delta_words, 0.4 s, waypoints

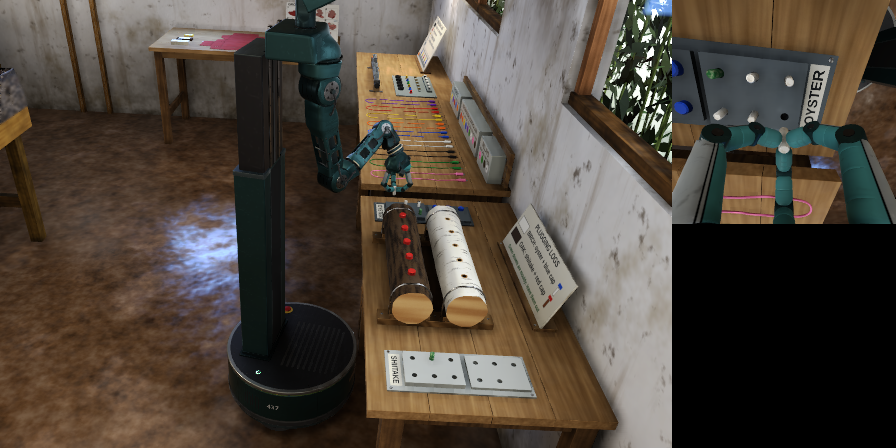R 268 982 1893, 0 100 0, -90 0 43, 7, tips 0 -12 135, 10 6 135, -11 6 135. Base. Camera 1063, 2 51 86, 100 -5 0

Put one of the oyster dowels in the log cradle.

R right 42 up 76 near 40 cw 2 close 7t500505497i493495495m506496495 B500500500
